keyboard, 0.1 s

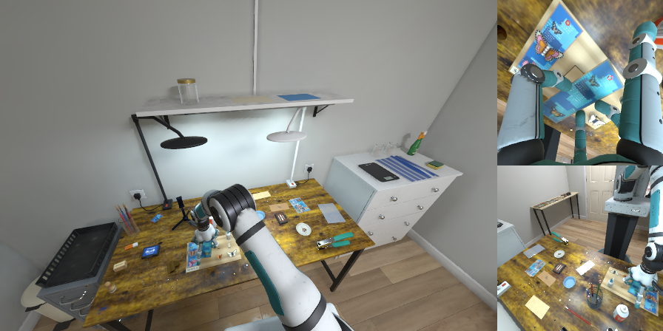R -224 872 522, 1 100 0, 99 -1 10, 50, tips 0 -33 134, 106 -35 135, 19 27 135, -19 27 135, -106 -34 135. Base. Camera 943, 0 56 83, 100 0 0

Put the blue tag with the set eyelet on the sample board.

> a3 f11 q1 x1
